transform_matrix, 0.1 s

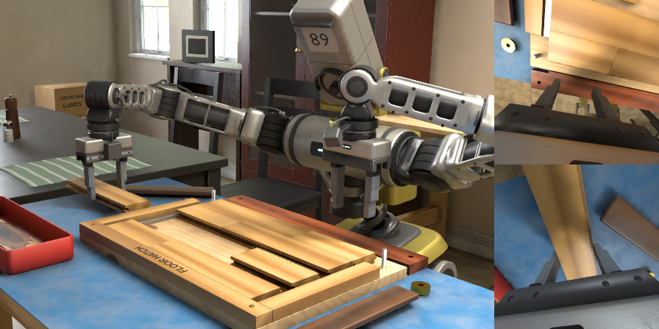R 479 -324 896, 0 0 -100, -100 7 0, 62. L 337 224 956, 0 0 -100, -7 -100 0, 60. Base. Camera 1230 859 1287, -69 -69 -23, -71 71 1
right matrix: -0.068 -0.998 0.000 0.479 -0.998 0.068 0.003 -0.324 -0.003 0.001 -1.000 0.896; gripper: 0.062
left matrix: 0.998 -0.068 0.002 0.337 -0.068 -0.998 -0.001 0.224 0.002 0.001 -1.000 0.956; gripper: 0.060
base: 0.000 0.000 0.000

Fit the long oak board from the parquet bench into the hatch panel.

right matrix: -0.067 -0.998 0.000 0.480 -0.998 0.067 0.003 -0.322 -0.003 0.000 -1.000 0.925; gripper: 0.051
left matrix: 0.998 -0.069 0.001 0.337 -0.069 -0.998 -0.001 0.224 0.001 0.001 -1.000 0.956
